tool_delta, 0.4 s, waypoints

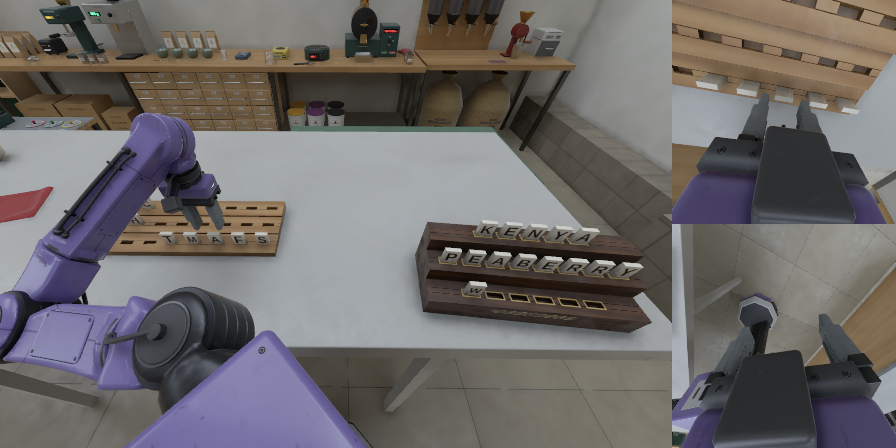R 636 170 -180, 0 100 0, 58 0 -82, 94. L -299 419 410, 0 100 1, 100 0 0, 42. Base. Head 45 46. Camera 1556, 0 72 69, 100 0 0

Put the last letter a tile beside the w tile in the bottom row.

L496502539 B500500500 E499500
